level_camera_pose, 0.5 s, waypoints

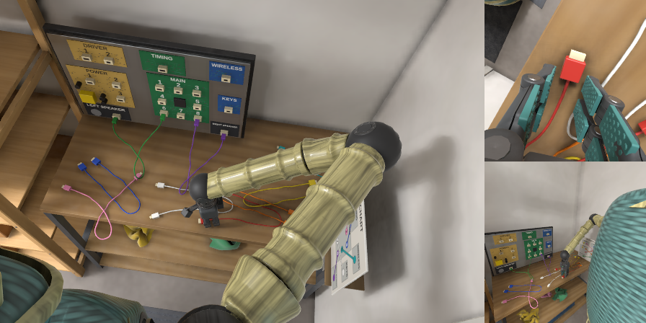R -15 1166 478, 10 100 2, -18 -1 98, 34. Camera 1954, 7 85 52, 100 -8 0
R496791369510600502482499598034

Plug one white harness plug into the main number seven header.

R490778375507600502487499599039
